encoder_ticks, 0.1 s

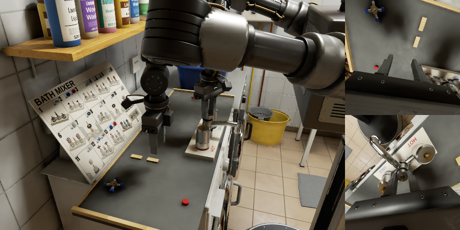R joints 112 -5 -113 110 -59 12 53, 408 11 977, 0 0 -100, 49 87 0, 27. L joints 108 30 -117 106 -68 10 -16, 516 235 968, 0 0 -100, 0 -100 0, 50. Torso joints 756. Base. Camera 275 831 1407, 27 -84 -47, -95 -31 -1
3321,1996,759,3303,1374,2189,2649,27,3274,2392,714,3254,1270,2158,1863,50,756,0,0,2048

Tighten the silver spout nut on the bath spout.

3302,2006,786,3303,1339,2180,2917,19,3274,2391,714,3255,1270,2157,1865,50,756,0,0,2048
